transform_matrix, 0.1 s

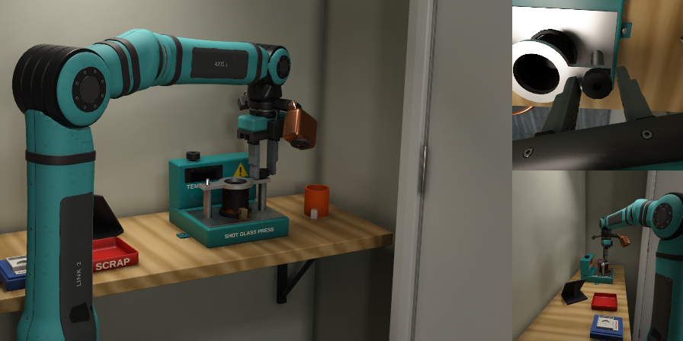R 611 -156 131, 0 1 -100, 89 -45 0, 39. Camera -1045 -707 573, 92 31 -25, 33 -94 2
matrix: 0.447 0.895 0.002 0.611 0.895 -0.447 0.007 -0.156 0.007 -0.001 -1.000 0.131; gripper: 0.039

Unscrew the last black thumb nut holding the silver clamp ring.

matrix: 0.857 0.515 0.005 0.611 0.515 -0.857 0.005 -0.156 0.006 -0.002 -1.000 0.131
